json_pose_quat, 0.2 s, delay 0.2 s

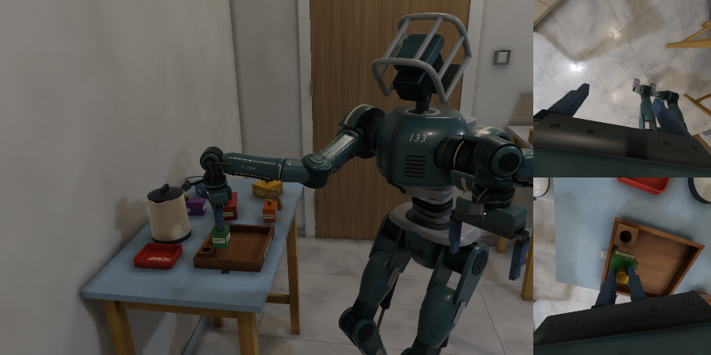R 583 -291 143, 0 0 -100, -30 -95 0, 20. L 379 417 272, 0 0 -100, 0 -100 0, 110. Base. Camera 1106 792 745, -51 -78 -36, -82 56 -6
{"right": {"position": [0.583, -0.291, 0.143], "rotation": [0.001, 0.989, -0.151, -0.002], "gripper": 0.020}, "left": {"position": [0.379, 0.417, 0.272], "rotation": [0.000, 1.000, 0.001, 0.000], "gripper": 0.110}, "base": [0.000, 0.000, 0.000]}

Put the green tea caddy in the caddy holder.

{"right": {"position": [0.586, -0.289, 0.134], "rotation": [-0.001, 0.989, -0.151, 0.000], "gripper": 0.000}, "left": {"position": [0.378, 0.417, 0.272]}}
